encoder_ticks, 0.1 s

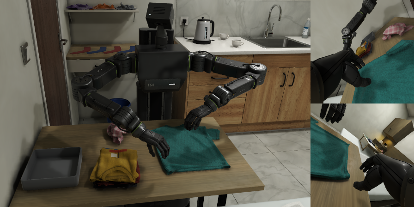R joints 81 43 -89 84 114 -38 -39, 599 -101 854, 11 23 -97, 42 87 26, 38, tips 12 14 105, 17 65 105, 3 64 105, -10 65 103, -23 67 92. L joints 85 60 -95 122 96 -28 -17, 444 73 875, 11 -30 -95, -31 90 -32, 38, tips 13 -14 105, 18 -64 106, 4 -65 106, -11 -65 102, -23 -67 92. Torso joints 609. Base. Camera 1481 -286 1489, -89 16 -42, 17 99 2
2969,2543,1038,3008,3340,1612,1607,38,12,14,105,17,65,105,3,64,105,-10,65,103,-23,67,92,3011,2730,966,3441,3141,1726,1857,38,13,-14,105,18,-64,106,4,-65,106,-11,-65,102,-23,-67,92,609,0,0,2048

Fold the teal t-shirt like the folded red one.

2935,2517,1065,2971,3378,1575,1517,37,12,15,105,18,64,105,3,64,105,-10,65,103,-23,67,92,2987,2691,942,3498,3021,1761,1955,37,13,-14,105,18,-64,106,4,-65,106,-11,-64,102,-23,-67,92,609,0,0,2048
